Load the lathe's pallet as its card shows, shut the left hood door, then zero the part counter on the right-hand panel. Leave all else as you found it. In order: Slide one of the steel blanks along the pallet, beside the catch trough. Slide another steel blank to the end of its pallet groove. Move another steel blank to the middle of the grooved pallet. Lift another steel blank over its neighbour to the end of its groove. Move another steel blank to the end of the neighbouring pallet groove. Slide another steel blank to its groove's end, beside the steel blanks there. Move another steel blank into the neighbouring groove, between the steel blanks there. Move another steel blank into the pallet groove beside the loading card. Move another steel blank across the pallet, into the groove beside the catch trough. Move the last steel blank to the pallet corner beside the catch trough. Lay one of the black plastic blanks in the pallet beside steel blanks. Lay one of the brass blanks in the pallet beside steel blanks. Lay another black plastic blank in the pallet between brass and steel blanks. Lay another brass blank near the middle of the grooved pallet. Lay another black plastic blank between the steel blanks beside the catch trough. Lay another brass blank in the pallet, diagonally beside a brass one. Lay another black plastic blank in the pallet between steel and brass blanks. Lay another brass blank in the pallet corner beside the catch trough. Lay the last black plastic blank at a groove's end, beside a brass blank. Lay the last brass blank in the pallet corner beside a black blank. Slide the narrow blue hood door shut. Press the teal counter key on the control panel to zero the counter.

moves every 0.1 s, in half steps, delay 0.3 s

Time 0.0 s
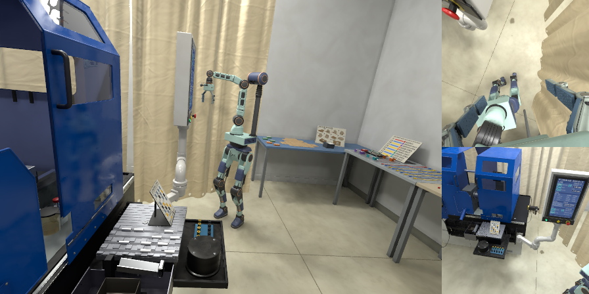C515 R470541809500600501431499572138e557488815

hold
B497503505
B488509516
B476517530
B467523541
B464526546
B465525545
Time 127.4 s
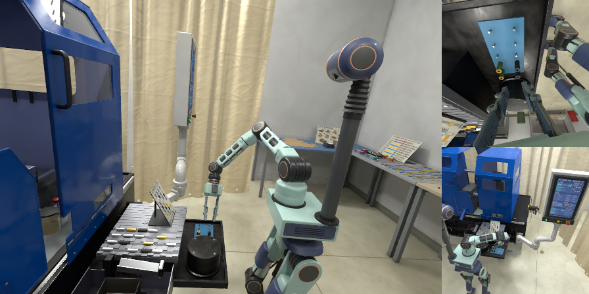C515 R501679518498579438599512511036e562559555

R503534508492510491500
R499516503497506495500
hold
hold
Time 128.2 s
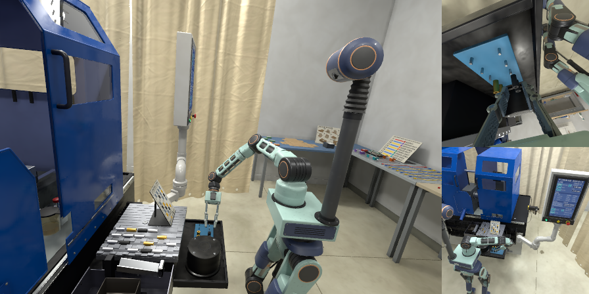C515 R502690521499571430600499498036e560575557

R499538484500500500491
R499524491
R499512496
hold
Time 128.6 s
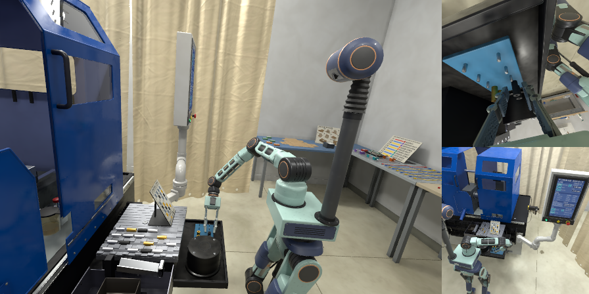C515 R502699518499571429600500499033e558582556

hold
R500500500501500502473
hold
hold
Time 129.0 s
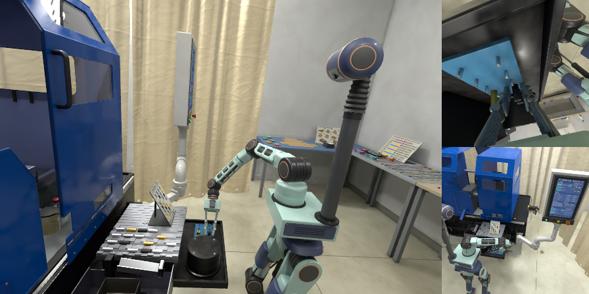C515 R502701517499571429600500499027e557583556

hold
hold
hold
R500498500
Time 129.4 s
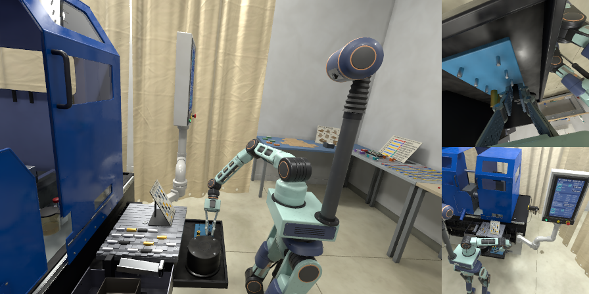C515 R502701517498571430600501499017e557583556

R500492500
R500482500
R500470500
R500464500
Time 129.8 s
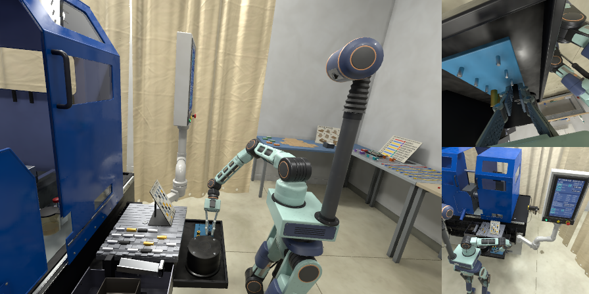C515 R502700517498571430600501499016e558582556

R500476500499500498500
R502492499
hold
R500500500
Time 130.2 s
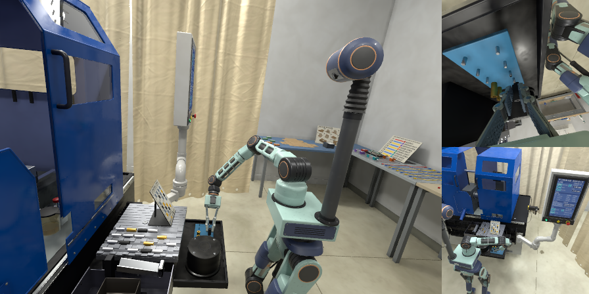C515 R502694517499571430600501499016e558576556

R500498500
R499488498502496503500e506488501
R499474498507492507500e511472502
R499452496512488511500
R498434489516484516500
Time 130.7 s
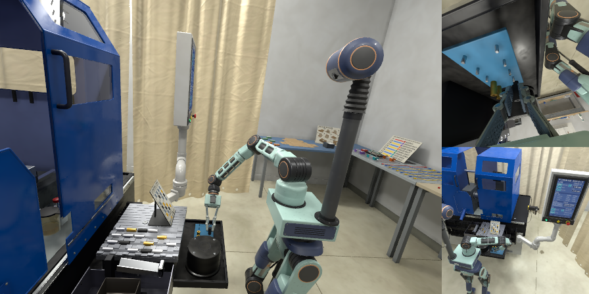C515 R502693517499571430600501499016e559575556

R492428481519480521500
R487432470519478521500
R479442459521478520500
R474452447521478520500
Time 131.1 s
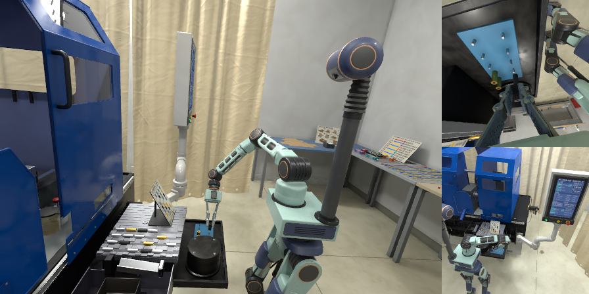C515 R501681516498578438599511510016e562558555

R471460440519478521500e478440467
R468466435519478521500e473444463
R467466433519478521500
R467466430519478521500
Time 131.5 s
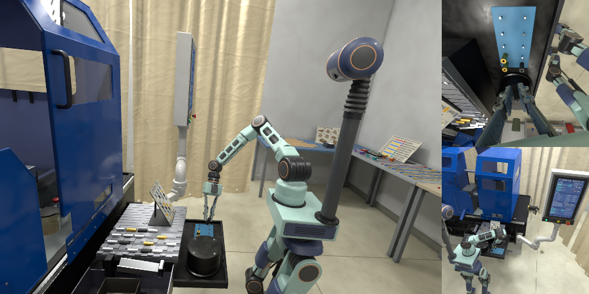C515 R496669506494587450593523529016e558542548

R468468432520478523500
R468468432520478523500
R468468432520478523500
R468470435522478521500
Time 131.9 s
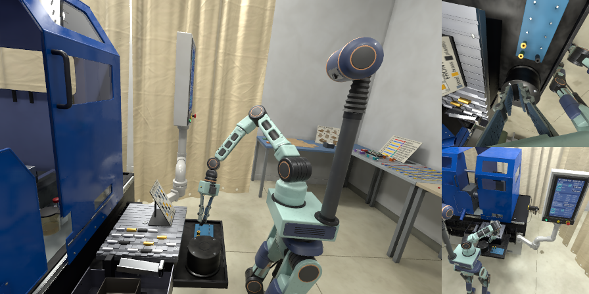C515 R489662491487592462581532549016e549527535

R469474439521480520500
R468478442521480520500
R468484449519480521500
R468486456519480521500
